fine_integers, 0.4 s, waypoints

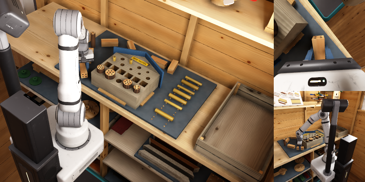R 367 216 924, 0 0 -100, -80 60 0, 33. Base. Camera -523 -658 2049, 60 36 -71, 58 -81 9
36661,21569,92385,-14042,28074,4,3326,0,0,0

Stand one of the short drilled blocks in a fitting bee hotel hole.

38885,26912,93674,-17097,26337,-22,0,-20,-3,-3
